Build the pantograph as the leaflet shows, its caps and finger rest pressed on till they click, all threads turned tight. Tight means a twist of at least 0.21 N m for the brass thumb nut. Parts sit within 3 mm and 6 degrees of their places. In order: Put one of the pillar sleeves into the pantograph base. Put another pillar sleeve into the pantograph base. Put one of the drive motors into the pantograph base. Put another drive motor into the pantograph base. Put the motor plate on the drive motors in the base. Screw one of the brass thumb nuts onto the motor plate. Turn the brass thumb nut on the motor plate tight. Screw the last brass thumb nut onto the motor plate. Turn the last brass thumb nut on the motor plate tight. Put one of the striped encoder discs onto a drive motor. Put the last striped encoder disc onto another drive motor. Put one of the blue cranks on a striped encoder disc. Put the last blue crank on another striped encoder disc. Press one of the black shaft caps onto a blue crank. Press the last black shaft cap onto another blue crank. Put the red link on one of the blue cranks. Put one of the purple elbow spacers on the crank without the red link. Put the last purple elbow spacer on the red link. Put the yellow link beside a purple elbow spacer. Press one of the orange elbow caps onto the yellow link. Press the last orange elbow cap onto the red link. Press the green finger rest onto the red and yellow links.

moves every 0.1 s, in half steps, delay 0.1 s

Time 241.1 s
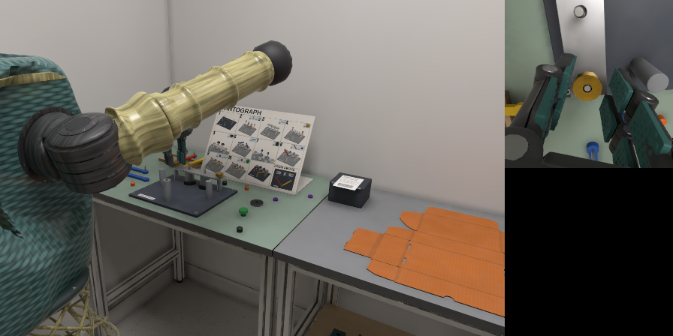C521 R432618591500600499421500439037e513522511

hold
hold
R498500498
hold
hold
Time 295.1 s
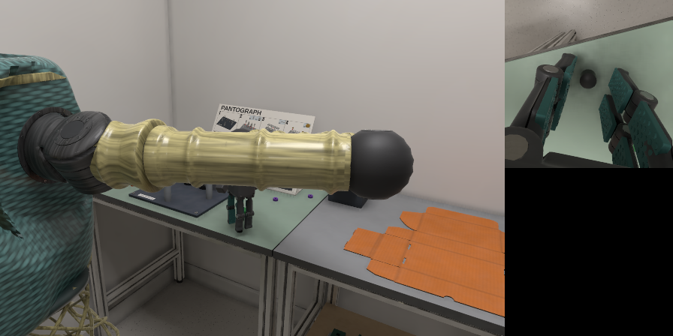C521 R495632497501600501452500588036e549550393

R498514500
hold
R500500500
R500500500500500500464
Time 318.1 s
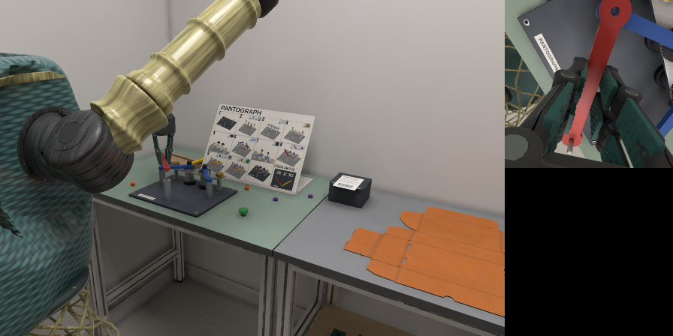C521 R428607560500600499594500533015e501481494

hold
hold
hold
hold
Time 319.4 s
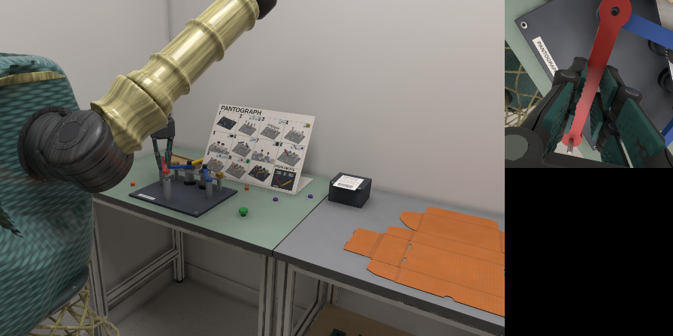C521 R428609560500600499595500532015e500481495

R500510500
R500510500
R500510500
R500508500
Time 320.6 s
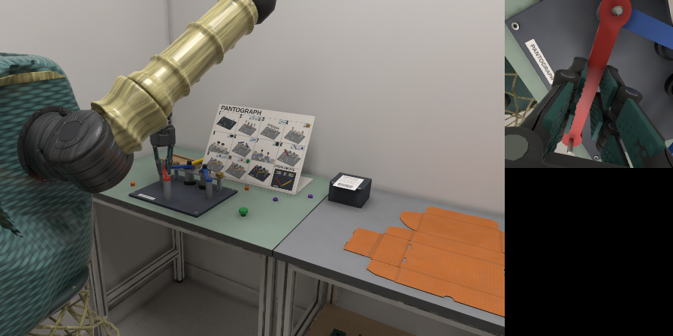C521 R428616560500600498595500532015e499484499

R498498500e500498498
hold
hold
hold
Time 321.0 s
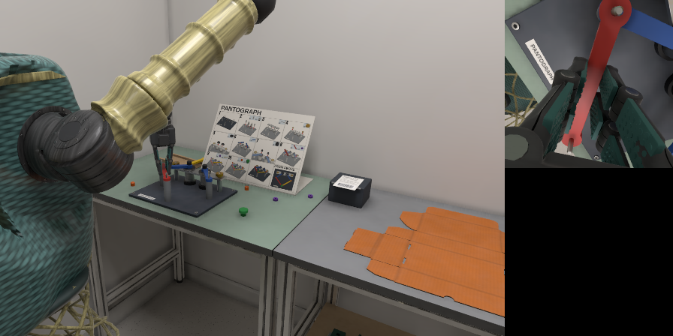C521 R428616560500600499595500532015e499484499

hold
hold
R500500500500502500513
hold
hold
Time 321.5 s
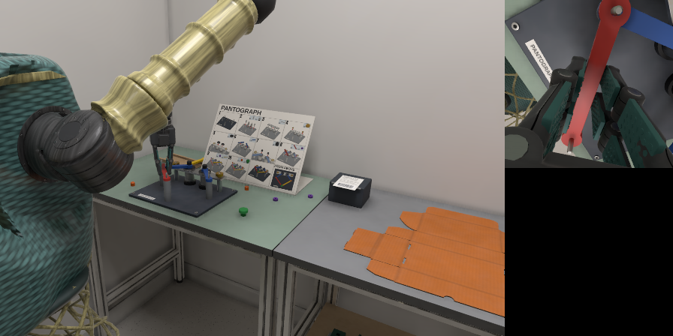C521 R428616560500600499595500532019e499484499

hold
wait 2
R498484500
R502464500
R514438499e515478460
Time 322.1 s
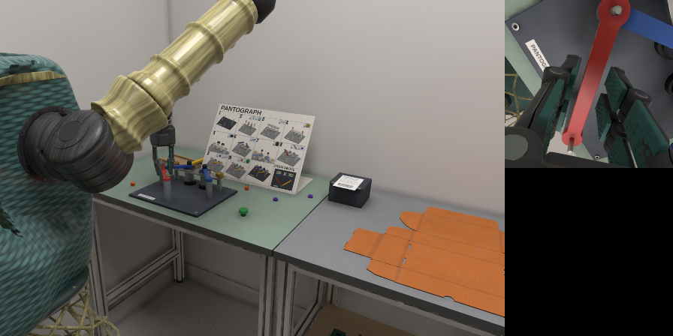C521 R428615560500600499595500531028e499483498

R532424497500500500508e530478442
R565438496e548490430
R593462493e559506427
R611490493e564520430
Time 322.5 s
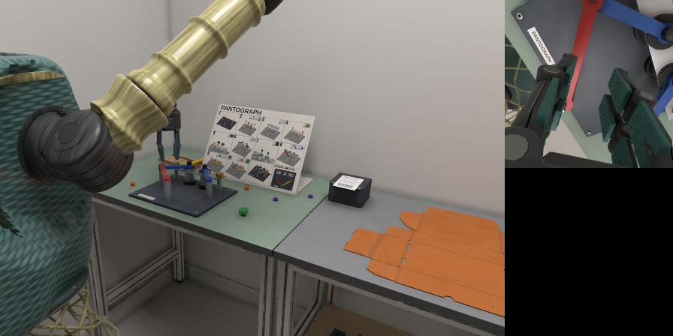C521 R435601560500600499595500531036e506479486

R618510494e564530436
R618520494e561534441
R619522492e555534443
R619522492502500498500e550536441
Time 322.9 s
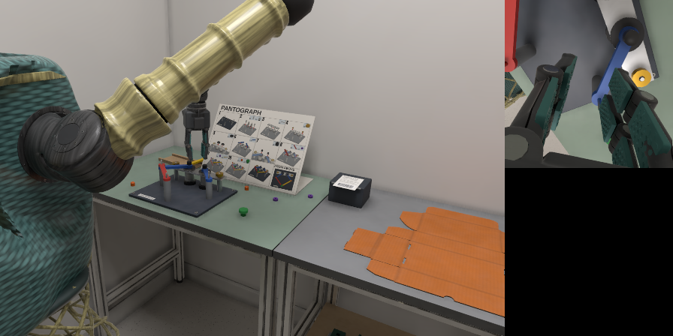C521 R460601558499600499595501531036e520485472

R619522492e546536442
R619522492e543536445
R620522493e538538450
R620524493e535538453
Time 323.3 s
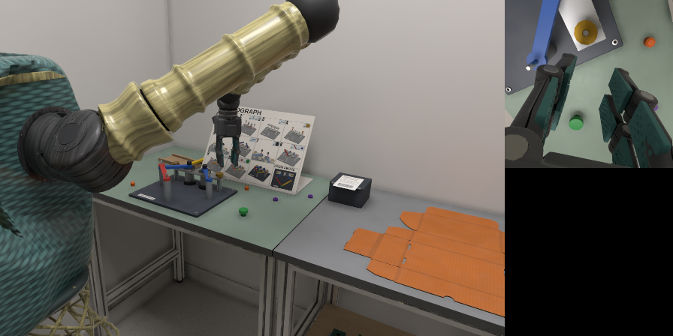C521 R486606556500600500595500531036e531493459

R618526494e532538458
R613536493e528538469
R607550492e526542478
R583570496e521542495
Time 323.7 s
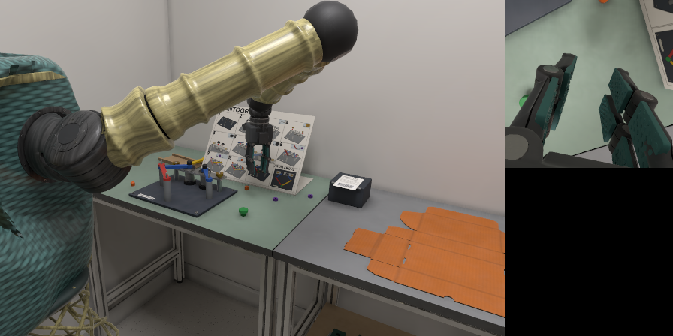C521 R512612555500600499595501531036e538502449

R559582497e515540511
R529568500e509530514
R508546498
R498522500
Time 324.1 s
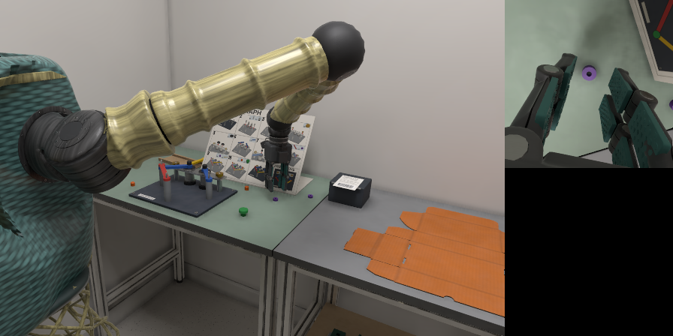C521 R525627554500600499595501531036e542511450

hold
hold
hold
R500510498
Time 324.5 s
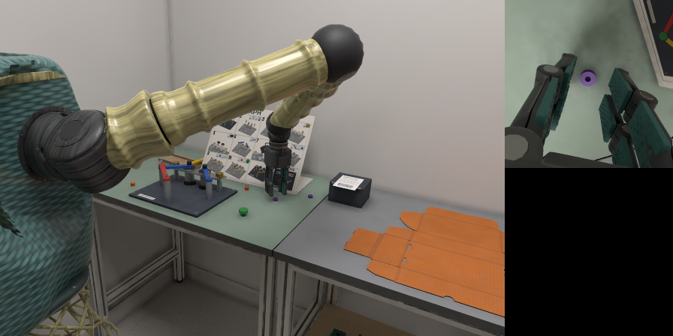C521 R525630554500600499595500531036e542512451

R499522496
R500528498
R500524500
R498514500
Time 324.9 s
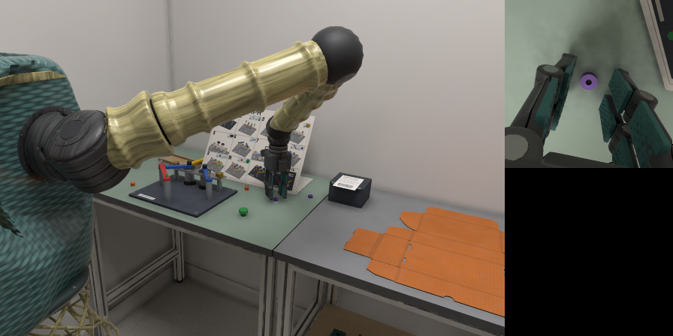C521 R525634553500600499595500531036e542513453

R498504500
hold
R500498500500500500464
hold
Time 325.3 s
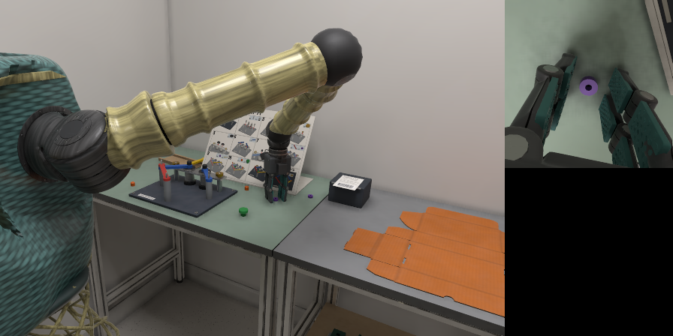C521 R525636553501600499595500531036e542514453

hold
hold
hold
hold
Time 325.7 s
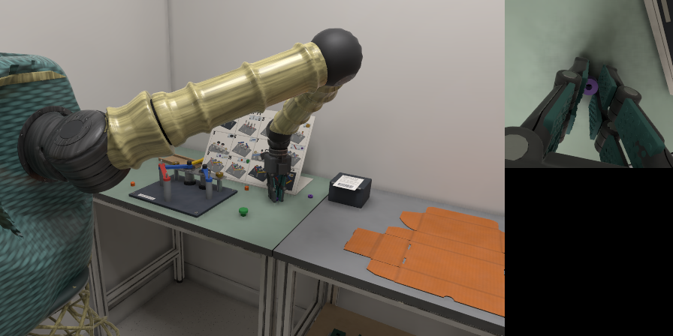C521 R526636553500600499595500531013e542513453

R498484500
R494464499e499488486
R471442498e496476480
R444428496e489464486
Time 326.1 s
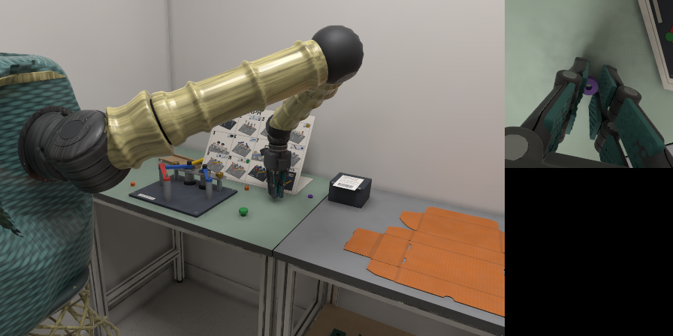C521 R525631553500600500595500531013e542512452

R417426496e481454496
R402434493e477452505
R394442493e474454514
R392444494e473454518
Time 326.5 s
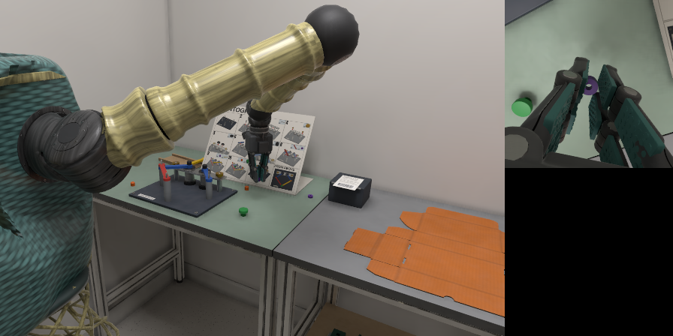C521 R506616552501600500595499531013e538503450

R392446494e470454521
R392446494e466456524
R390452492e463458529
R396462493e464462533
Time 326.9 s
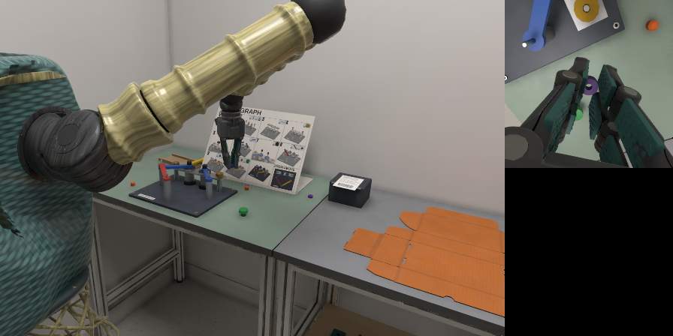C521 R483604551501600500595499531013e531492454

R419486496e471474535
R446510498498500502500e483490533
R473528498e492506528
R492532500e500512518
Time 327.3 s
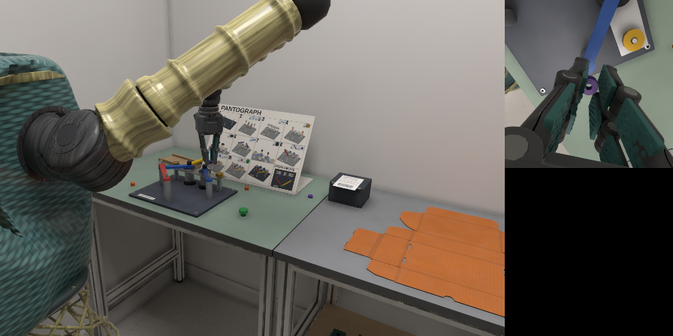C521 R468602550501600499595499532013e525486461

R498520498e502508510
Re500502502
hold
R500500500
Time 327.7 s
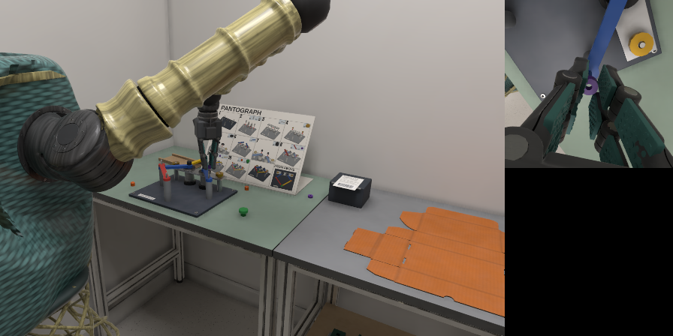C521 R467606550500600499595500531013e525488464

hold
R500504500
R502508498
R502510498
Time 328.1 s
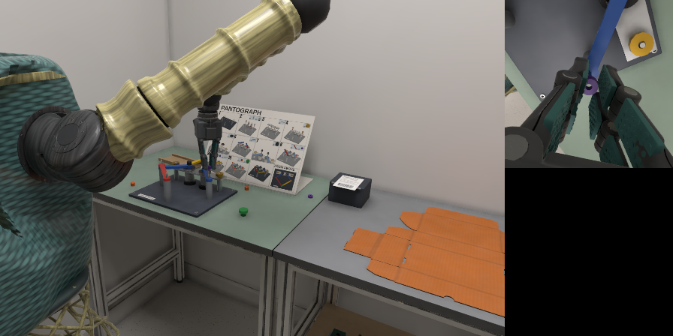C521 R468606550500600499595500531013e525488464

R500510500
R498510500
R498510500
R498510500
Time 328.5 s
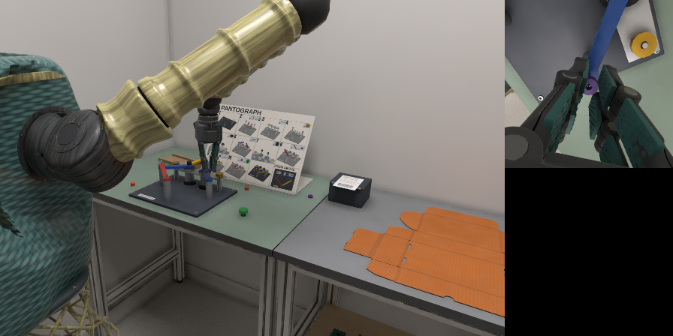C521 R468609550500600499595500531013e525488465

R500510500
R500510500
R498510500
R498510500
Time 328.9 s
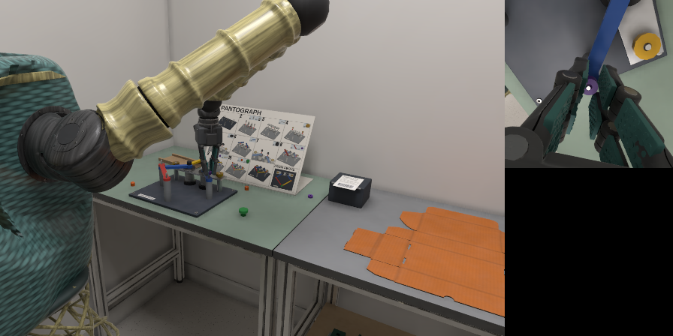C521 R468611550500600499595500531013e525489466

R500510500e503508505
R500510500e503510505
R500510498e499506506
R498510498e499504506
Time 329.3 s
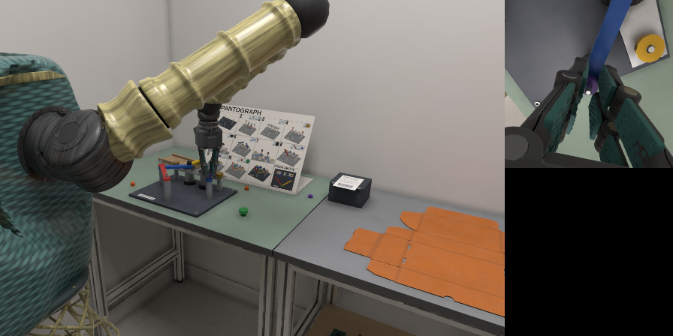C521 R468614550500600499595500531013e525490467

R498510500e501506506
R500506500
R500500500
hold
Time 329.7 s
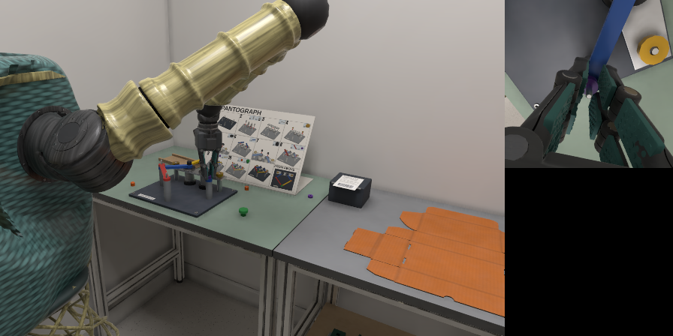C521 R468615550500600499595500531013e526491468

hold
R500500500
hold
hold
R500500500500500500517
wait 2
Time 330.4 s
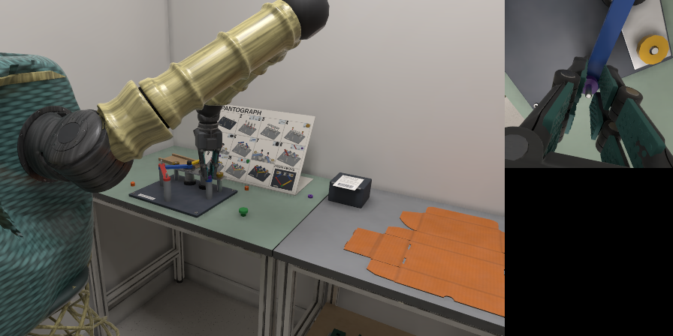C521 R468615550500600499595500531023e526491468

hold
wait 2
R500482500
R502462500
R508446500
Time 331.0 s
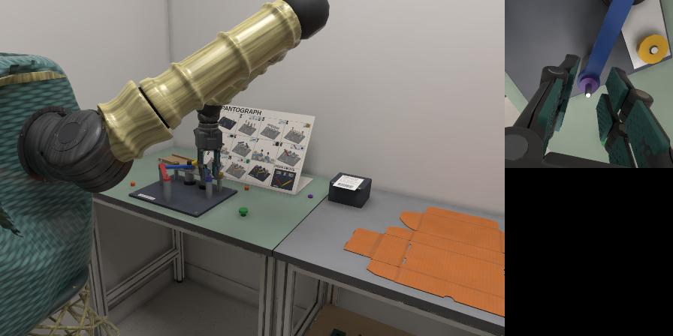C521 R468615550500600499595500531030e526490467

R523444501500498500506e508488461
R557466499498494500500e524510452
R594492499500492500500e537530445
R615514499500490500500e541542446
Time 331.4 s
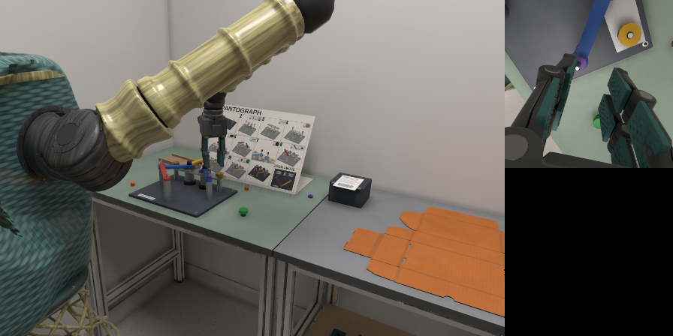C521 R472604550500600499594500533035e528489459

R620526497500490498500e540546452
R620530497500490498500e537546455
R620530497500490498500e532544458
R623530499502490498500e527542463
